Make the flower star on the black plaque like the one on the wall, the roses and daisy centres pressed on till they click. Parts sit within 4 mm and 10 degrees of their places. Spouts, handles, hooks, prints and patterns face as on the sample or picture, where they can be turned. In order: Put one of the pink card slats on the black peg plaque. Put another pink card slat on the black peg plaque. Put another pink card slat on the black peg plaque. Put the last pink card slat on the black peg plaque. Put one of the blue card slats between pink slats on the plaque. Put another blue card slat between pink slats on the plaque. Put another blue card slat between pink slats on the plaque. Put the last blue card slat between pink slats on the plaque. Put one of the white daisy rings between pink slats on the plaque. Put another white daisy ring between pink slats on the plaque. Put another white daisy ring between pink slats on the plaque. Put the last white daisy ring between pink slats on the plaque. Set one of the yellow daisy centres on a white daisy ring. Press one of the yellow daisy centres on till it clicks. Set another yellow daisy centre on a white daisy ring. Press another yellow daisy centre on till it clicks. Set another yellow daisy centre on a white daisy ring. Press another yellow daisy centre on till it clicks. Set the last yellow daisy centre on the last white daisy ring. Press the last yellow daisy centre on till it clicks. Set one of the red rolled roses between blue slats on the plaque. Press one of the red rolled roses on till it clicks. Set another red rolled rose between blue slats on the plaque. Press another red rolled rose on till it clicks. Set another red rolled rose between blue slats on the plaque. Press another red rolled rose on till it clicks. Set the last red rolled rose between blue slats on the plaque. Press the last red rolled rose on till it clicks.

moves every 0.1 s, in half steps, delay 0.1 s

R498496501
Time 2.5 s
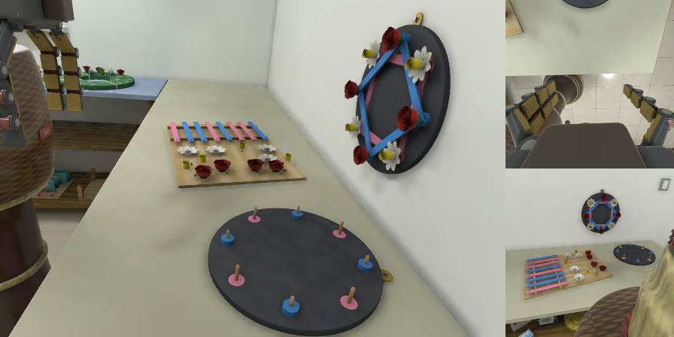C524 R436537350500600500516500401132e380389392

B502496500
B506485500
B511470501
R502502495 B515457501
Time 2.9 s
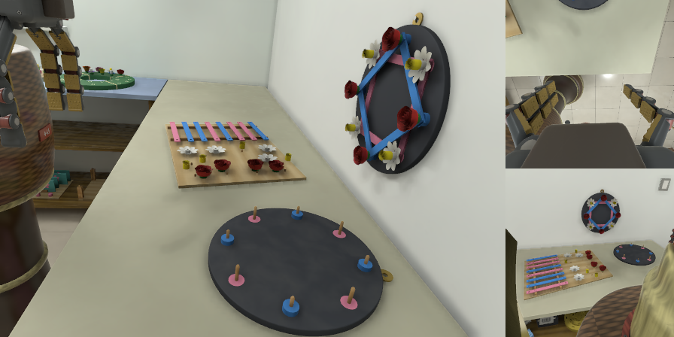C524 R438536346500600500516500401132e384389386

B518450501
B520447501
B519450501
B516459501
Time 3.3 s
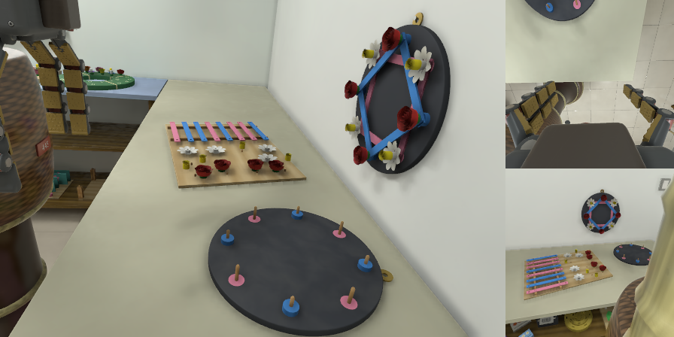C524 R451537324500600501517501401132e395389366

B511471500
B505486500
hold
hold
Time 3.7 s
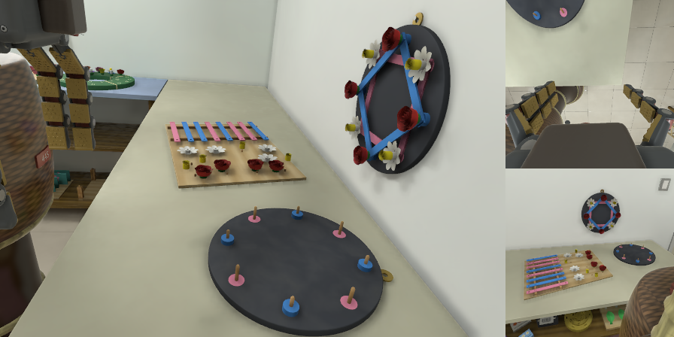C524 R455537317500600501517501401132e398389360

hold
hold
hold
hold
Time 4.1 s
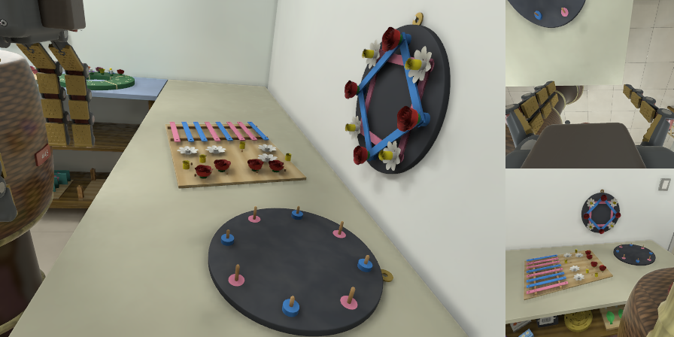C524 R455537318500600500517500401132e399389360

hold
hold
R498496510500502500500
R499498521500504500460
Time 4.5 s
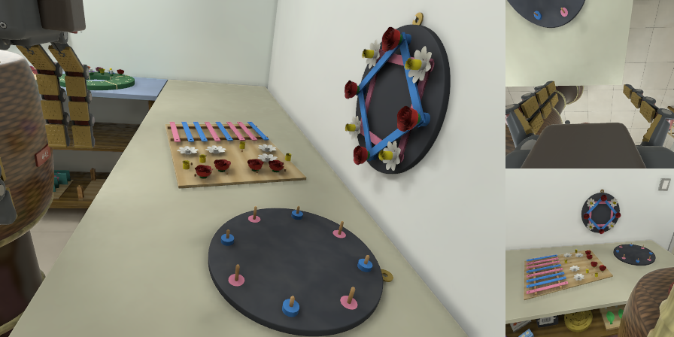C524 R455537318500600500516500401132e399389360

R503498544500508500460
R504496568500514500460
R504494586499518498500
R504496595500518500500
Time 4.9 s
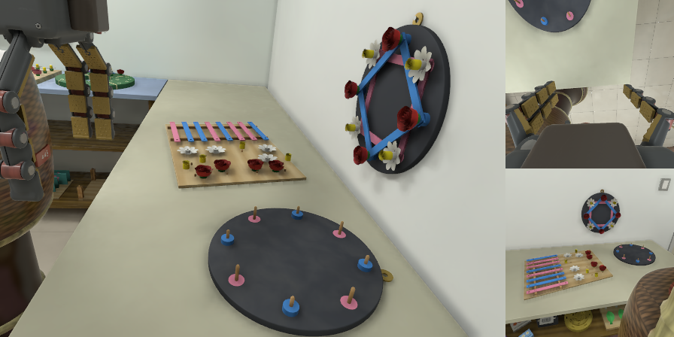C524 R456537331500600500506500400128e398387366

R505496597502518499460
R506498594502518499460
R504498595502518499460
R504496595502518499460
